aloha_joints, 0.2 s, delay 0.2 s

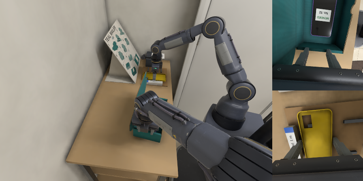R joints 6 38 -11 80 -15 58 -18, 529 -344 27, 0 0 -100, 20 -98 0, 85. L joints 15 33 38 100 -37 64 -47, 458 130 84, 1 -11 -99, -100 -7 0, 48. Torso joints 420. Base. Camera 387 474 680, 23 -68 -70, -95 -33 0
[0.267, 0.570, 0.667, 1.738, -0.644, 1.110, -0.823, 0.44, 0.105, 0.659, -0.186, 1.402, -0.266, 1.020, -0.317, 0.78, 0.420, 0.000, 0.000, 0.000]

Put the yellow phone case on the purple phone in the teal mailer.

[0.264, 0.585, 0.654, 1.748, -0.660, 1.092, -0.809, 0.44, 0.105, 0.659, -0.186, 1.399, -0.266, 1.023, -0.317, 0.74, 0.419, 0.000, 0.000, 0.000]
